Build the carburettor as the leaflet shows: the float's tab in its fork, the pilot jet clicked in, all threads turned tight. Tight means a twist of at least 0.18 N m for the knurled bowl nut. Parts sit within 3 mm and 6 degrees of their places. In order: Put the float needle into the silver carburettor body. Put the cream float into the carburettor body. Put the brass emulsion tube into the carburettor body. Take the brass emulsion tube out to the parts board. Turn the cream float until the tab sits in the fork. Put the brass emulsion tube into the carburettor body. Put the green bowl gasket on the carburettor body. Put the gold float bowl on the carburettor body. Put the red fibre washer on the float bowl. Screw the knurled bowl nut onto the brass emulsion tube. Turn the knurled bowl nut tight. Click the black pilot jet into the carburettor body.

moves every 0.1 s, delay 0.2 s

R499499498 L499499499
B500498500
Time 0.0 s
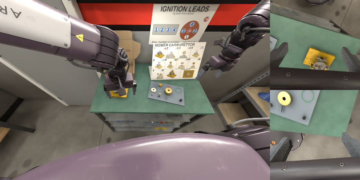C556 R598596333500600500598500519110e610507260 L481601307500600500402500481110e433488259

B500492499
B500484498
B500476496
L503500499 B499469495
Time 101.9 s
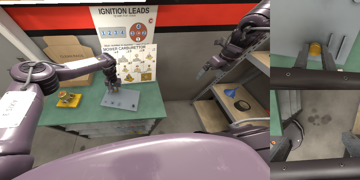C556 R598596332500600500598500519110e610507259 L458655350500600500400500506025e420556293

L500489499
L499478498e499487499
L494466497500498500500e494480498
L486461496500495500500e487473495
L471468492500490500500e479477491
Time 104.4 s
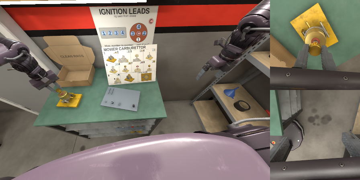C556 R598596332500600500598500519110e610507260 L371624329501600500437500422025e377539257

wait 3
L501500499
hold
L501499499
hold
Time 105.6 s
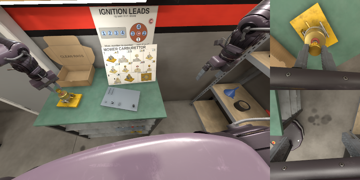C556 R598596332500600500598500519110e610508260 L371625329500600500437500422025e377539257

L500509499
L500506499
L500503499
hold
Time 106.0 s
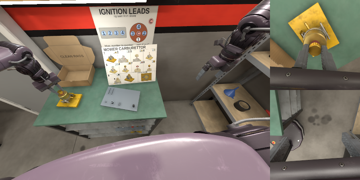C556 R598596332500600500598500519110e610508260 L372629329500600500437500422025e377540257

hold
L500502499500522500500
L500502499500545500500
L500502499500554500500e503493502
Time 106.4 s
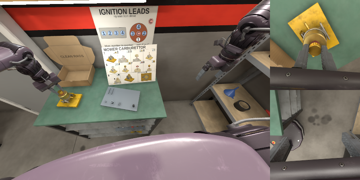C556 R598596333500600500598500519110e610508260 L371629329500600500434500425025e377541258

L500502499500555500500
L500502499500555500500
L500502499500555500500
L500501499500555500500
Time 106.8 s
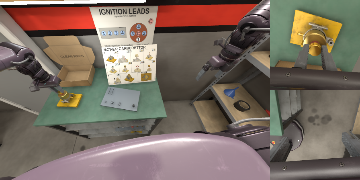C556 R598596333500600500598500519110e610508260 L371629329500600500400500495025e378538259

L500501499500555500500
L500501499500555500500e501501502
L500501499500554500500
L500501499500554500500e501502502
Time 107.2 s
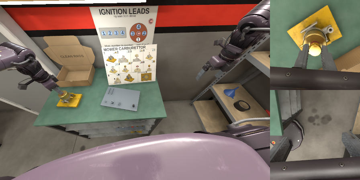C556 R598596333500600500598500519110e610508260 L371629329500600500428500570025e379536259

L500501499500555500500
L500501499500555500500e501502502
L500501499500555500500
L500501499500555500500e501501502
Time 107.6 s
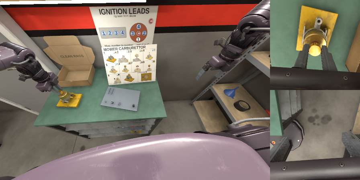C556 R598596333500600500598500519110e610507260 L371629329500600500502500600025e379536259

L500501499500554500500
L500501499500554500500e501503503
L500501499500555500500
L500501499500555500500e502501504
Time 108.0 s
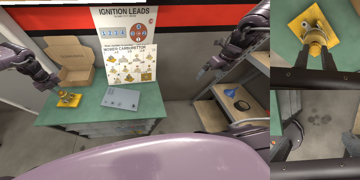C556 R598596333500600500598500519110e610507260 L371629329500600500574500567025e379536259

L500501499500554500500
L500501499500554500500e501503503
L500501499500555500500
L500501499500555500500e501503503
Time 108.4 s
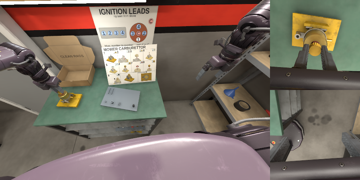C556 R598596333500600500598500519110e610507260 L371629329500600500600500492025e379535259

L500501499500555500500
L500501499500555500500e502500503
L500501499500551500500
L500501499500532500500
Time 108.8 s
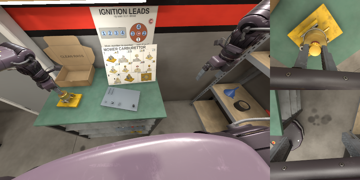C556 R598596333500600500598500519110e610508260 L371629329500600500562500421025e379536259

hold
hold
hold
L500501499500500500510
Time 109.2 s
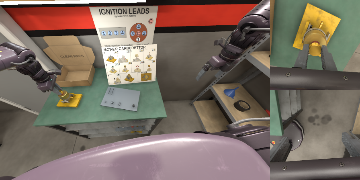C556 R598596333500600500598500519110e610508260 L371629329500600500528500404025e379535259

L500501499500500500509
hold
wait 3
L501499498
L501501498
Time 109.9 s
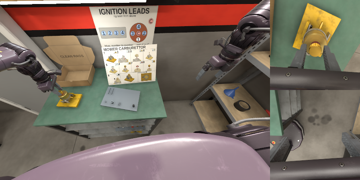C556 R598596333500600500598500519110e610507260 L371630329500600499528499404034e379535259

L500502499501488500500
L499501499500466500500
L499500498500450500500
L500500499500445500500
